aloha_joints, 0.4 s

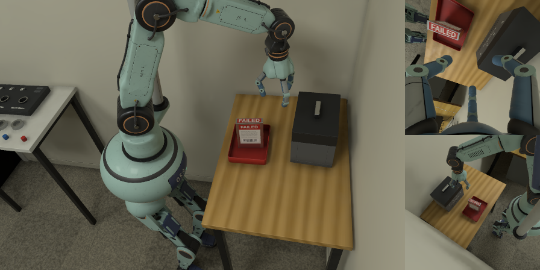R joints -30 13 101 -5 60 29, 401 224 1099, 2 -2 -100, 100 6 2, 84, tips 0 -50 147, 43 25 147, -43 25 147. Torso joints 297. Base. Camera 586 -631 1862, -35 59 -73, 92 36 -16
[-0.531, 0.228, 1.764, -0.092, 1.050, 0.509, 0.59, 0.000, -0.050, 0.147, 0.043, 0.025, 0.147, -0.043, 0.025, 0.147, 0.297, 0.000, 0.000, 0.000]

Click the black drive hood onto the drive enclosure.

[-0.531, 0.224, 1.768, -0.091, 1.057, 0.509, 0.59, 0.000, -0.050, 0.147, 0.043, 0.025, 0.147, -0.043, 0.025, 0.147, 0.297, 0.000, 0.000, 0.000]
